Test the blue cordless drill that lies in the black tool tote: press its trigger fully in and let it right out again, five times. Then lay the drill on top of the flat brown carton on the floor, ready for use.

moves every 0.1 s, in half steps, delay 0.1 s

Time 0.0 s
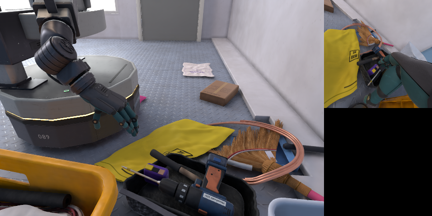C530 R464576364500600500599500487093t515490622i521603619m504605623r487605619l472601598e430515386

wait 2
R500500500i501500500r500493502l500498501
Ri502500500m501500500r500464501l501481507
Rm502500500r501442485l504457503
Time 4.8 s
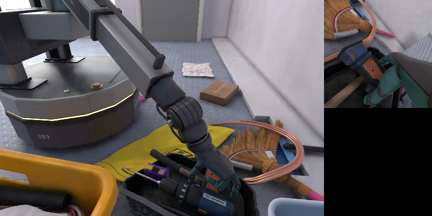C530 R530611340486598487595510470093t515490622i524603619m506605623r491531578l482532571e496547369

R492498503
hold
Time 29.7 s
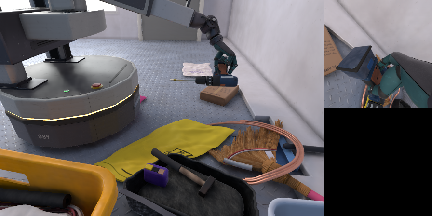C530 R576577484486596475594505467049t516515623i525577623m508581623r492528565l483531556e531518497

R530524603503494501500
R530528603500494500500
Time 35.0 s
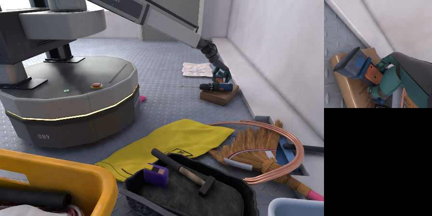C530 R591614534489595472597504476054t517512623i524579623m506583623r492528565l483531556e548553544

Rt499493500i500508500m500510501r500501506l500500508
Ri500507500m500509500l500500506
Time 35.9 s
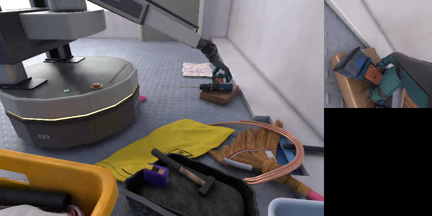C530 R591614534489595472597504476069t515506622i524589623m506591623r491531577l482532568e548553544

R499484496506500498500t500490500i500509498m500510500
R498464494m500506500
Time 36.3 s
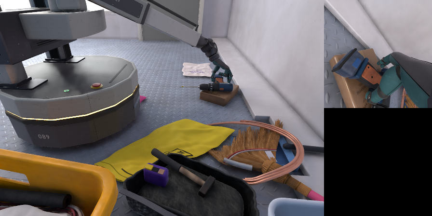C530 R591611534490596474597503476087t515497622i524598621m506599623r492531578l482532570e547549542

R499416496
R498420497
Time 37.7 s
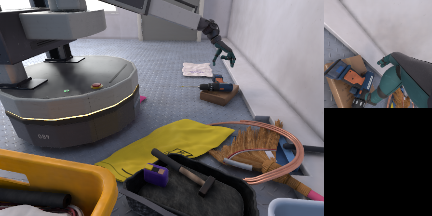C530 R591586533491596475597503476089t515495622i524599621m506600623r492531578l482532570e545527540

hold
hold
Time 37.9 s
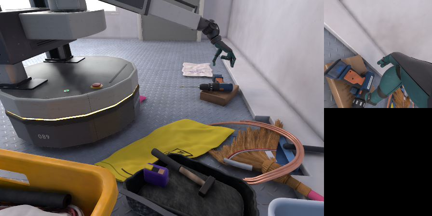C530 R591586533491596475597503476089t515495622i524599621m506600623r492531578l482532570e545527540

done
